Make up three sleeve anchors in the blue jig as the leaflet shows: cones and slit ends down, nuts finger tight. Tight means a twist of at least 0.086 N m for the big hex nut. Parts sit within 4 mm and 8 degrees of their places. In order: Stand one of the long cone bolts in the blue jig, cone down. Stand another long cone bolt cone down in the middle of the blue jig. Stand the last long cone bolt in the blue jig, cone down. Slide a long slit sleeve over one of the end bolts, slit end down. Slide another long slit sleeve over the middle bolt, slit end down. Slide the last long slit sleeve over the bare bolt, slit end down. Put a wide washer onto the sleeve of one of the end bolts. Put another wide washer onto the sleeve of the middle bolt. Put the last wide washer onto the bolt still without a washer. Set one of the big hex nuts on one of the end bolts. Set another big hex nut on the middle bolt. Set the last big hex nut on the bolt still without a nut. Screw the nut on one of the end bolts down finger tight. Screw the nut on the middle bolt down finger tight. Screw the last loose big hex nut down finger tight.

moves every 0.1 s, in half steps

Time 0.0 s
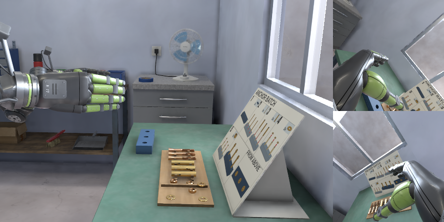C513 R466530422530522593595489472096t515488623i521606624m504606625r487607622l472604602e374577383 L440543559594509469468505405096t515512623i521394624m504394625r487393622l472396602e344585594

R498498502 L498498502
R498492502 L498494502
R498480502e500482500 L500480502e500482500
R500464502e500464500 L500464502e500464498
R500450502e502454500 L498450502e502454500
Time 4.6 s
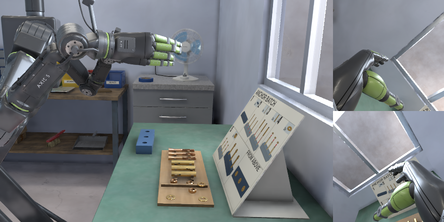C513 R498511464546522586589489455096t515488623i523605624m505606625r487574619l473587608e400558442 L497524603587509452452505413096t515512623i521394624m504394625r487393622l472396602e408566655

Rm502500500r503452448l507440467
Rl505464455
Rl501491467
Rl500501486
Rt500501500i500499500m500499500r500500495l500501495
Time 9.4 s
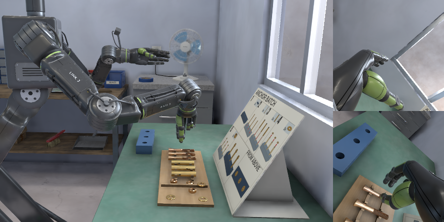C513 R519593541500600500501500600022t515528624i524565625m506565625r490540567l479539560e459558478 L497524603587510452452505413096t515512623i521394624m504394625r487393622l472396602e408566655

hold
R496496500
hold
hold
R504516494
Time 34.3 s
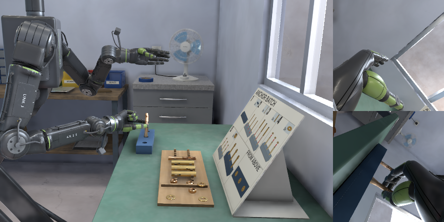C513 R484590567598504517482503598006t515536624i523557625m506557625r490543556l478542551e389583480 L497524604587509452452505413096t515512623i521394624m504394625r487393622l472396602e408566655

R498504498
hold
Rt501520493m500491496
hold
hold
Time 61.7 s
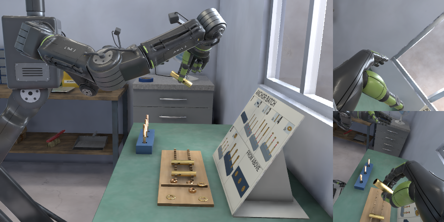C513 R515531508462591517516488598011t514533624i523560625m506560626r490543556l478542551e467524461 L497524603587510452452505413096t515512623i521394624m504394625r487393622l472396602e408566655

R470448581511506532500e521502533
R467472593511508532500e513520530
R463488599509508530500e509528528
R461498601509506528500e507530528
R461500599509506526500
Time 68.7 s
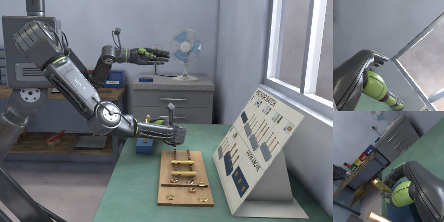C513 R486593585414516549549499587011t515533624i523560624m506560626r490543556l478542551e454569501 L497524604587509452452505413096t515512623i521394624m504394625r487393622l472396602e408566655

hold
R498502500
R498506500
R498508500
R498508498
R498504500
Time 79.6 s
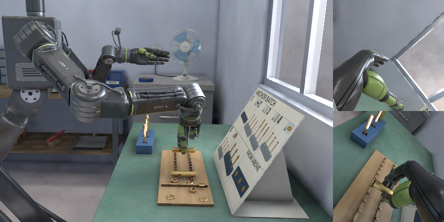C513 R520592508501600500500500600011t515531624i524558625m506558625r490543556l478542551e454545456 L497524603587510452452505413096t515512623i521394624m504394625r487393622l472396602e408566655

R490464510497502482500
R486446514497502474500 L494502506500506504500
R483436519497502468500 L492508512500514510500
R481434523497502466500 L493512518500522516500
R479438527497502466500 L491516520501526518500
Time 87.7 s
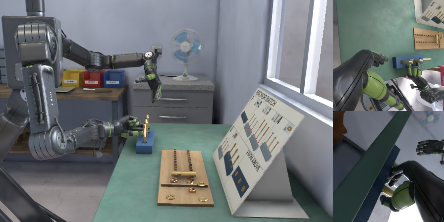C513 R485596568598498483517498598029t515524624i524567625m506568625r490541559l478540554e417582479 L481565628454536419426434513096t515512623i521394624m504394625r487393622l472396602e408539676

Ri500502500r500499503l501498504
Rm501500500r500501504l501499504
Rl500500504
R488496500r500501503
R472490503r500500502
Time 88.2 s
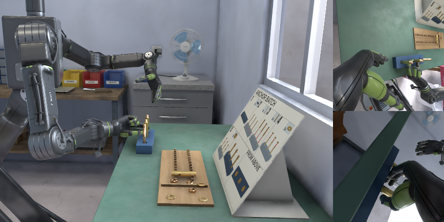C513 R483595568598498483517498598028t515525624i524568625m507568625r490542564l478539559e417582479 L481565628454536419426434513096t515512623i521394624m504394625r487393622l472396602e408539676

R462476505
R464458505r500499501
R476438501r500499501
R494422492500500502500
R513424470502500506500e517486473 L500498496
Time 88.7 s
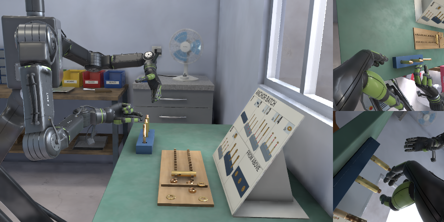C513 R478581568598500483517498598028t515525624i524568625m507568625r490540566l478539559e413583478 L480565628454536419426434513096t515512623i521394624m504394625r487393622l472396602e408539676

R532436439502500514500e532472445
R542446417503498520500e538456425
R543452411503498522500e541442415
R543458409503498526500
R545464409503498530500
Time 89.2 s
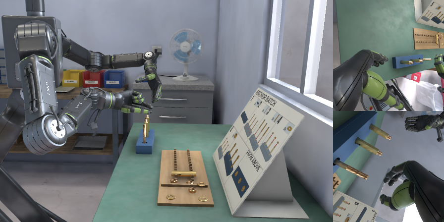C513 R489569546597521485515500599028t515525624i524568625m507568625r490540566l478539559e424569458 L481565627454536419426434513096t515512623i521394624m504394625r487393622l472396602e408539676

R545472411503498534500
R543480413503498536500
R540490419503498536500
R536496425503498536500
R534502429503498536500 L498498500500502500500
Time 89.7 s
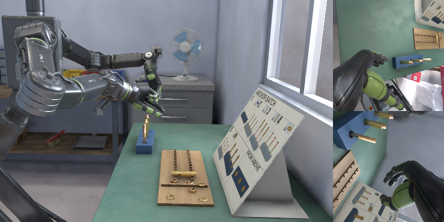C513 R500567524585551488512503599028t515525624i524568625m507568625r490540566l478539559e431537436 L481565627454536419426434513096t515512623i521394624m504394625r487393622l472396602e408539676

R532508435505498538500
R532512441505498536500
R530516445503498534500
R526520447503498534500
R527524451505498536500
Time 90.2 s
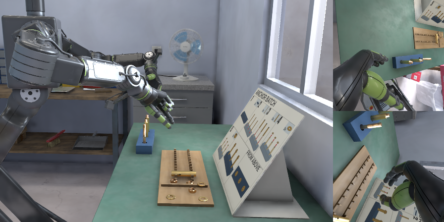C513 R508573509564576492508504600028t515525624i524568625m507568625r490540566l478539559e431519431 L481565627453536419426434514096t515512623i521394624m504394625r487393622l472396602e409539676

R527526453505498538500
R525530455503496538500
R523532457503496536500
R523532459503496536500
R523530457503496536500
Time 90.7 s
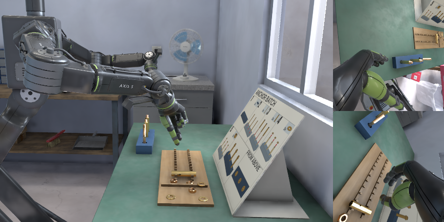C513 R514583497534594496503503600028t515525624i524568625m507568625r490540566l478539559e436524434 L481565627453536419426434514096t515512623i521394624m504394625r487393622l472396602e409539676

R523532457503496536500
R523532457503498534500
R523530461501498532500
R519526465501498530500
R513520474501498522500
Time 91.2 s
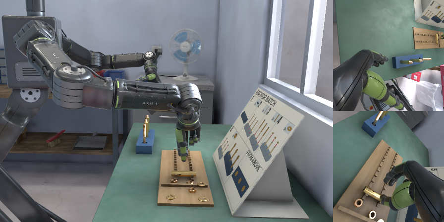C513 R519591486505600500500500600028t515525624i524568625m507568625r490540566l478539559e447534444 L481565627453536419426434514096t515512623i521394624m504394625r487393622l472396602e409539676

R508512484500498514500
hold
hold
hold
R498498500
hold
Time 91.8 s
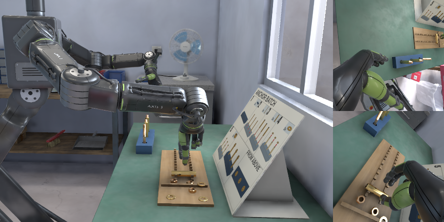C513 R520592485500600500499500600028t515525624i524568625m507568625r490540566l478539559e451536447 L481565627453536419426434514096t515512623i521394624m504394625r487393622l472396602e408539676

hold
R498498504
hold
hold
hold
R494518500t500502500m500499500
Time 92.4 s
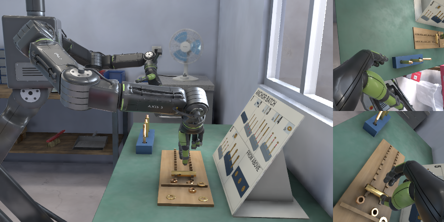C513 R520592485501600500499500600028t515525624i524568625m507568625r490540566l478539559e451536447 L481565627453536419426434514096t515512623i521394624m504394625r487393622l472396602e408539676

R492538500498502502500t500508499i500498500m500496499r500500499l501500499
R494544500t500503500i500499500m500498500r500499500l501500500
R498536500t500498500m500501500r500500501
R498526500r500500501
R496518500l500500501
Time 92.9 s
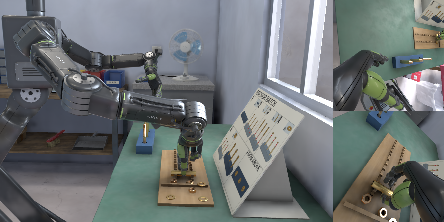C513 R519602485499600499500501600025t515527624i524567625m507567625r490540566l479539559e451540450 L481565627453536419426434514096t515512623i521394624m504394625r487393622l472396602e408539676

R496516500
R498514500
R498506500
hold
R498500500t500503500m500499500
Rt500507499i500498500m500497500r500500498l500500498
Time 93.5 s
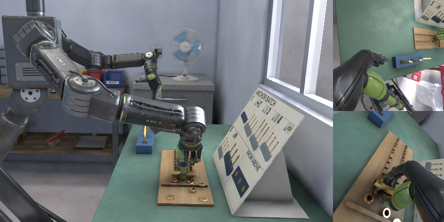C513 R519605485500600499500501600026t515526624i524567625m507567625r490540566l479539560e451541451 L481565627453536419426434514096t515512623i521394624m504394625r487393622l472396602e408539676

Rt501511498i499496499m499495499r500500497
R498494502i499496499r500500497l501500497
R498488500t499494501i500502501m500503501r500500502l500500501
R498486502t499491502r500500502
Rt499491502r500500502
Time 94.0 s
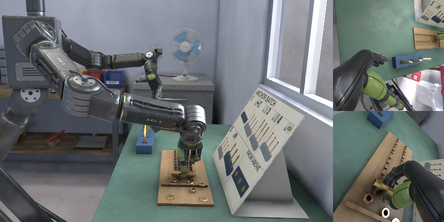C513 R519604485499600499500501600023t515528624i523566625m506566625r490540565l479539559e451540450 L481565627453536419426434514096t515512623i521394624m504394625r487393622l472396602e409539676

Rt500497500
hold
Rt500508500i500494500m500495500
Rt500505500
Rt500505500i500493500m500494500
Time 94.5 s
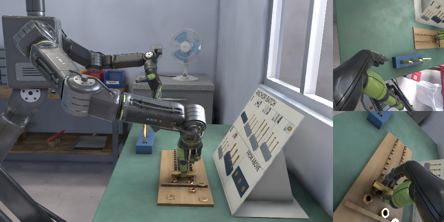C513 R519604485499600499500501600017t515530625i524562626m506563625r490540566l478539559e451540450 L481565627453536419426434514096t515512623i521394624m504394625r487393622l472396602e408539676

Rt500505500i500493500m500495500
Ri500493500m500495500
R498498500t500502499i500497499m500499499
Rt501510497i499494497m500496498r500500499
Rt502518494i498491496m499493496r500500497l500500497
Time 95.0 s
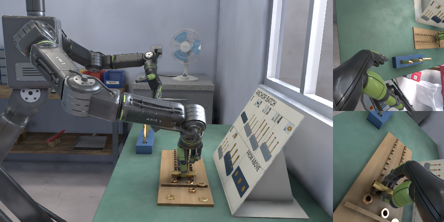C513 R519604485499600499500501600013t515531625i524559626m506560625r490540565l478539559e451540450 L481565627453536419426434514096t515512623i521394624m504394625r487393622l472396602e408539676

Rt503523491i497488495m499490495l501500497
Rt502522492r500500497
Ri498487496m500490496r500500497l501501498
Rl500500498
Ri498487495r500500497l500500498
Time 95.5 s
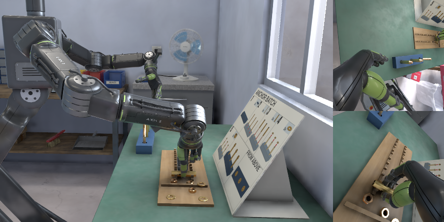C513 R519604485499600499500501600011t515533624i525559626m507559625r490540561l479540555e451540450 L481565627453536419426434514096t515512623i521394624m504394625r487393622l472396602e408539676

Rl500500498
Rr500501497l500501498
hold
R498496500
R498492500r499501499l500501498
R498486500
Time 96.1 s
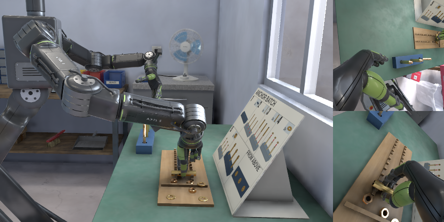C513 R519603485499600499500501600011t515532624i524559626m507559625r490541557l478541551e451540450 L481565627453536419426434514096t515512623i521394624m504394625r487393622l472396602e408539676

R498482500
R498480500t503521492r500501499
R498470502
R498460502
R498460502
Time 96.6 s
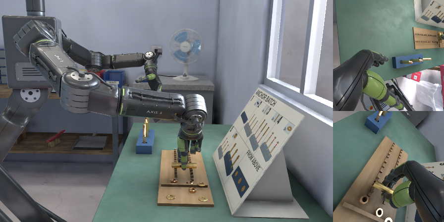C513 R519596485500600499500501600011t514532624i524558626m507559625r490542556l478542551e450538448 L481565627453536419426434514096t515512623i521394624m504394625r487393622l472396602e408539676

R498466502
R498478502
hold
R498496500
hold
R498496502502500498500
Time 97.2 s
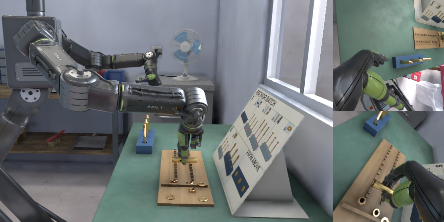C513 R519593485500600499500501600011t514532624i524558626m507559625r490542556l478542551e450536447 L481565627453536419426434514096t515512623i521394624m504394625r487393622l472396602e408539676

R488488516502498492500e488488484
R477478533504496484500
R466468551505496474500
R458462561505496468500
R454460567507494466500
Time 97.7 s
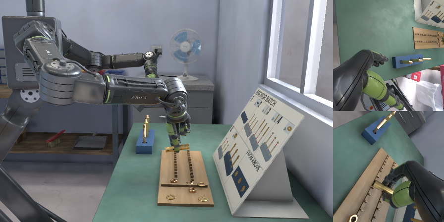C513 R512586497521598503496498600011t514532624i524558626m507559625r490542556l478542551e442531439 L481565627453536419426434514096t515512623i521394624m504394625r487393622l472396602e408539676

R456462569507494466500t504522492r500501500
R458466565507494466500
R460468561507494466500
R462470555507494466500
R464474553507494466500
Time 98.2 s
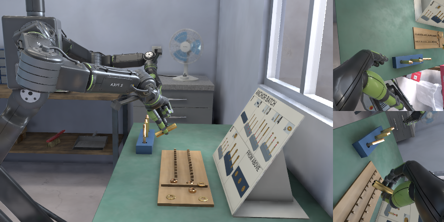C513 R503577514551586510490494599011t515532624i524558626m507559625r490543556l478542551e433523433 L481565627453536419426434514096t515512623i521394624m504394625r487393622l472396602e409539676

R465478549507494466500
R467482547507492466500
R469484545507492466500
R469486545507492466500
R469486543507492466500
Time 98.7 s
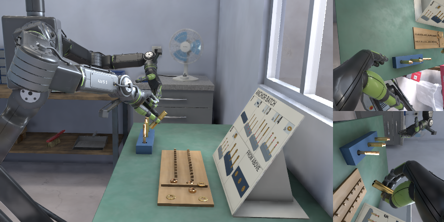C513 R496573527574565519481492598011t515532624i524558626m507559625r490543556l478542551e430522431 L481565627453536419426434514096t515512623i521394624m504394625r487393622l472396602e409539676

R469488541507492464500
R471490539507492464500
R475490539507494464500
R477490537507494464500
R477492535505494464500
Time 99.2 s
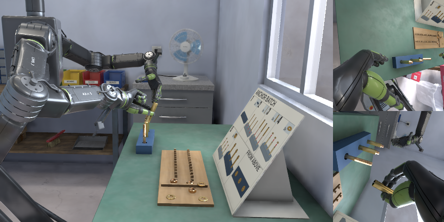C513 R490569538589535528472493596011t515532624i524558626m507559625r490543556l478542551e422540434 L481565627453536419426434514096t515512623i521394624m504394625r487393622l472396602e409539676

R475492537505494464500
R475494537507496466500
R477498535507496468500
R481504531505494470500
R487516522503496480500
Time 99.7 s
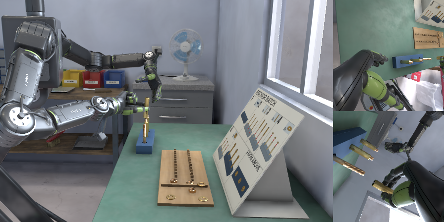C513 R485568547594506533467498594011t515532624i524558626m507559625r490543556l478542551e409559443 L481565627453536419426434514096t515512623i521394624m504394625r487393622l472396602e409539676

R492524510502498490500
R496516504
hold
hold
R498498498
R498500498
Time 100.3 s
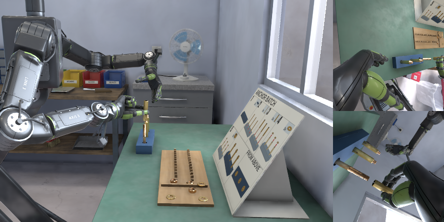C513 R484571548594504534466498594011t515532624i524558626m507559625r490543556l478542551e406562446 L481565627453536419426434514096t515512623i521394624m504394625r487393622l472396602e409539676

R496504498502500496500
R496510500502500494500
R496510500
R496510500502500496500
R496508498
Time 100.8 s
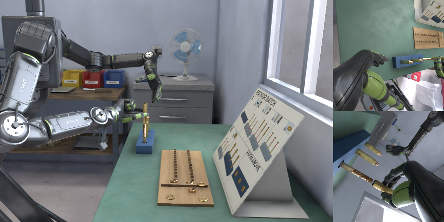C513 R484574548594500534466498594011t515532624i524558626m507559625r490543556l478542551e403565448 L481565627453536419426434514096t515512623i521394624m504394625r487393622l472396602e409539676

R496506496
R498504496
R498506498
R498508498
R496510500
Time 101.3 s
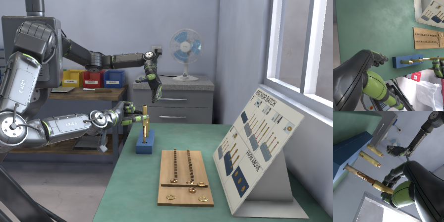C513 R484576548594500534466498594011t515532624i524558626m507559625r490543556l478542551e401565449 L481565627453536419426434514096t515512623i521394624m504394625r487393622l472396602e409539676

R498518500
R498530500
R498544500
R498552500
R498548500
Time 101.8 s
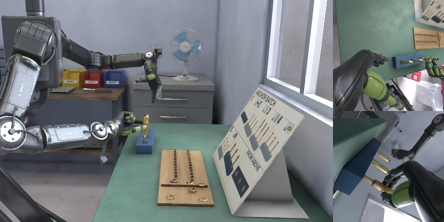C513 R484587548594500534466498594011t515532624i524558626m507559625r490543556l478542551e398569452 L481565627453536419426434514096t515512623i521394624m504394625r487393622l472396602e409539676

R498538500
R498526498
R498516498
R500508498
hold
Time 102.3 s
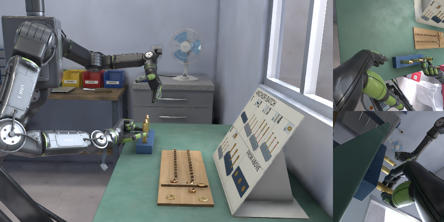C513 R484593548594499534466498594011t515532624i524558626m507559625r490543556l478542551e397571455 L481565627453536419426434514096t515512623i521394624m504394625r487393622l472396602e409539676

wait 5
R498498498
hold
hold
R498498500
R500500500
R500502500
R498504500
R498504500
